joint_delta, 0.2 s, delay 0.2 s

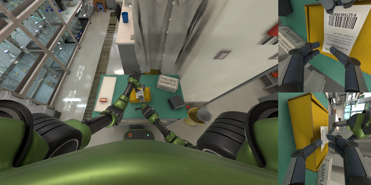R joints -39 -20 103 -13 -56 27, 448 -15 105, 90 27 -34, 33 10 94, 14, tips 0 -15 145, 12 15 146, -12 16 147. L joints -23 19 74 -9 -98 -64, 549 -24 102, 4 -50 -87, -6 87 -50, 25, tips 0 22 146, 12 -20 146, -12 -21 146. Torso joints 806. Base. Head 0 63. Camera 91 -1 932, 45 0 -89, 0 -100 0

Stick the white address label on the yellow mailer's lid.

R501500501501498499502t500499500i500500500m500500500 L502501483503512499525t500525503 T499 B500500500 E500500
